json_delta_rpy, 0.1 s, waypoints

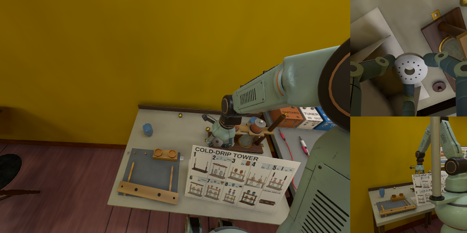R 382 56 921, 1 1 -100, 48 -88 0, 44, tips 0 -29 146, 28 15 146, -25 15 146. Base. Head 6 52. Camera 47 218 1516, 61 6 -79, 10 -99 0

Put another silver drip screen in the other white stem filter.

{"arm": {"position": {"x": 10.1, "y": -53.8, "z": 64.1}, "rotation": {"roll": -0.3, "pitch": 0.5, "yaw": 15.6}, "grip": 0.21, "thumb": {"thumb_x": 0.0, "thumb_y": 12.8, "thumb_z": -4.4}, "index": {"index_x": -16.1, "index_y": -8.8, "index_z": -6.1}, "middle": {"middle_x": 16.4, "middle_y": -10.1, "middle_z": -7.0}}, "base": {"forward": -0.2, "left": 0.2, "turn_left": 0.0}, "head": {"pan": 0.0, "tilt": -0.5}}
